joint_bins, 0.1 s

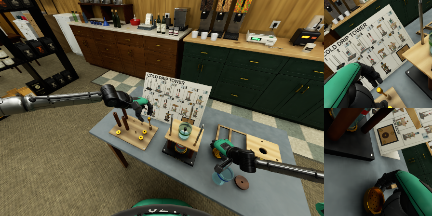R joints 42 73 -91 112 -2 -38 67, 374 -309 759, 9 -25 -96, 94 35 0, 52, tips 15 13 124, 24 81 125, 6 79 125, -10 40 65, -21 39 58. L joints 87 52 -104 107 68 -35 34, 481 82 942, -7 -15 -99, -83 56 -3, 36, tips 15 -21 124, 24 -73 125, 6 -72 125, -10 -40 66, -21 -40 59. Torso joints 331. Base. Head 0 43. Camera 103 0 1389, 70 0 -72, 0 -100 0

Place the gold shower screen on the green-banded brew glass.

132 135 130 138 137 126 122 96 128 130 128 128 126 128 128 126 128 128 128 127 128 128 126 128 128 128 128 128 128 128 96 128 128 128 128 128 128 128 128 128 128 128 128 128 128 128 128 128 128 128 128 128
